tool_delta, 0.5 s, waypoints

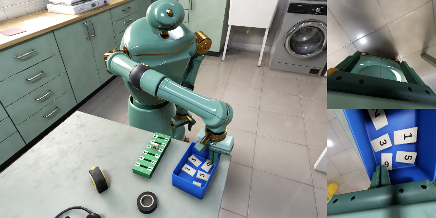R 165 604 478, 6 100 -6, -86 9 50, 3. L 87 872 908, 0 100 0, -88 0 -47, 110. Camera 1349, -1 61 79, 100 2 0

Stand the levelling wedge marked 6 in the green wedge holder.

R501507497498500500507 L500500500
